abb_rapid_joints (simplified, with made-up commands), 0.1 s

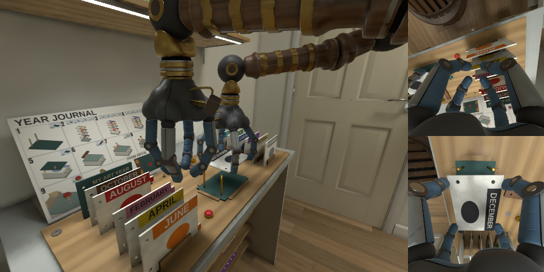R joints 6 11 -40 74 7 -81 77, 552 -11 908, 2 0 -100, 72 -70 1, 149, tips 0 -86 179, 83 0 179, 1 83 179, -83 -1 179. L joints -7 -4 8 100 1 -96 -64, 506 252 986, 0 0 -100, -45 89 0, 34, tips 0 27 179, 27 0 179, 0 -26 179, -27 0 179. Torso joints 743. Base. Camera 249 504 1168, 59 -75 -30, -79 -61 -1
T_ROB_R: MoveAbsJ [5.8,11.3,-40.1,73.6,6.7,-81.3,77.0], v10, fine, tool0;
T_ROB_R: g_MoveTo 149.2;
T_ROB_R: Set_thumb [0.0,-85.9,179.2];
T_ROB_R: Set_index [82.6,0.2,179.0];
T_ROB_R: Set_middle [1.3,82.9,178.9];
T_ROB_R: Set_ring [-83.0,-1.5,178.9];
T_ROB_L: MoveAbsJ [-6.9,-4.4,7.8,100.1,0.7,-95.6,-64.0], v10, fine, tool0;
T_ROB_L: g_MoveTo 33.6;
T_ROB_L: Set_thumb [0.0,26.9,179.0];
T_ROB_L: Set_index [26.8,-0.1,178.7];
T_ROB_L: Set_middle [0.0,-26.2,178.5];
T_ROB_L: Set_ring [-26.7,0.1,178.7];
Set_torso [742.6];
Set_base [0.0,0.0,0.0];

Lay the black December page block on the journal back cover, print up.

T_ROB_R: MoveAbsJ [5.3,12.0,-40.0,72.8,7.7,-81.9,77.8], v40, fine, tool0;
T_ROB_R: g_MoveTo 134.3;
T_ROB_R: Set_thumb [0.0,-78.9,179.7];
T_ROB_R: Set_index [70.6,-6.5,179.0];
T_ROB_R: Set_middle [-5.4,71.9,178.9];
T_ROB_R: Set_ring [-70.9,5.5,178.9];
T_ROB_L: MoveAbsJ [-7.0,-4.5,7.8,100.2,0.7,-95.7,-63.8], v10, fine, tool0;
T_ROB_L: g_MoveTo 33.7;
T_ROB_L: Set_thumb [0.0,26.3,179.0];
T_ROB_L: Set_index [26.3,-0.3,179.0];
T_ROB_L: Set_middle [0.1,-26.3,178.5];
T_ROB_L: Set_ring [-26.8,0.2,178.7];
Set_base [0.1,0.1,0.0];
